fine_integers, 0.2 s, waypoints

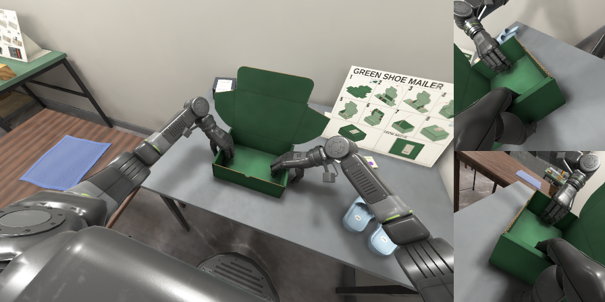R 463 -50 24, -12 5 -99, 5 100 5, 54, tips 16 12 124, 21 83 124, 4 80 125, -12 79 122, -29 83 110. L 468 211 25, -10 4 -99, 5 100 4, 8, tips 17 -45 123, 20 -68 125, 4 -68 124, -13 -67 122, -28 -88 110. Base. Head 20 51. Camera 74 27 625, 57 22 -79, 35 -94 -1
46342,-5012,2353,-730,-30218,-732,5391,1552,1228,12441,2107,8275,12416,380,7962,12489,-1208,7917,12153,-2867,8327,10983,46791,21060,2460,-708,-30354,-641,807,1713,-4511,12253,1966,-6828,12459,384,-6807,12395,-1289,-6733,12213,-2810,-8807,10958,0,0,0,3577,8884

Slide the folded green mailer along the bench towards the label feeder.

46343,-5026,2326,-750,-30192,-756,7657,1483,81,12409,2059,9220,12490,382,9270,12453,-1206,9293,12144,-2766,9379,10755,46771,21072,2462,-695,-30332,-651,1472,1713,-4011,12253,1966,-7228,12459,384,-7307,12395,-1289,-7233,12213,-2810,-9307,10758,-2,1,0,3602,8863
